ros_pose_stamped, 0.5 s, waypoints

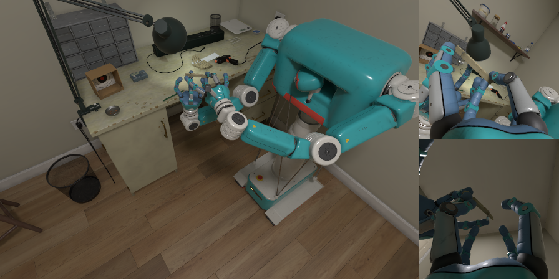R 559 -204 1071, -4 10 99, 86 -51 8, 61, tips 0 -38 123, 37 0 124, 0 37 123, -37 0 123. L 513 -173 1087, -19 -96 20, -17 23 96, 4, tips 0 9 123, 75 0 122, 0 -9 122, -76 0 122. Camera 881 372 1540, -37 -52 -77, -82 57 1
right_pose: {position: {x: 0.5590, y: -0.2045, z: 1.0714}, orientation: {x: -0.010, y: -0.053, z: -0.868, w: 0.493}}
right_gripper: {position: 0.0612}
right_thumb: {thumb_x: 0.0000, thumb_y: -0.0381, thumb_z: 0.1231}
right_index: {index_x: 0.0368, index_y: 0.0000, index_z: 0.1235}
right_middle: {middle_x: 0.0000, middle_y: 0.0365, middle_z: 0.1235}
right_ring: {ring_x: -0.0366, ring_y: 0.0000, ring_z: 0.1233}
left_pose: {position: {x: 0.5128, y: -0.1734, z: 1.0867}, orientation: {x: 0.620, y: -0.129, z: 0.007, w: 0.774}}
left_gripper: {position: 0.0040}
left_thumb: {thumb_x: 0.0000, thumb_y: 0.0087, thumb_z: 0.1233}
left_index: {index_x: 0.0751, index_y: 0.0000, index_z: 0.1216}
left_middle: {middle_x: 0.0000, middle_y: -0.0087, middle_z: 0.1219}
left_ring: {ring_x: -0.0755, ring_y: 0.0000, ring_z: 0.1220}

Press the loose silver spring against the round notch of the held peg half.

right_pose: {position: {x: 0.5583, y: -0.2020, z: 1.0717}, orientation: {x: -0.010, y: -0.053, z: -0.869, w: 0.492}}
right_gripper: {position: 0.0666}
right_thumb: {thumb_x: 0.0000, thumb_y: -0.0431, thumb_z: 0.1243}
right_index: {index_x: 0.0369, index_y: 0.0000, index_z: 0.1235}
right_middle: {middle_x: 0.0000, middle_y: 0.0366, middle_z: 0.1234}
right_ring: {ring_x: -0.0367, ring_y: 0.0000, ring_z: 0.1232}
left_pose: {position: {x: 0.5124, y: -0.1754, z: 1.1144}, orientation: {x: 0.618, y: -0.129, z: 0.009, w: 0.775}}
left_gripper: {position: 0.0000}
left_thumb: {thumb_x: 0.0000, thumb_y: -0.0098, thumb_z: 0.1111}
left_middle: {middle_x: 0.0000, middle_y: 0.0144, middle_z: 0.1054}
left_ring: {ring_x: -0.0755, ring_y: 0.0000, ring_z: 0.1221}
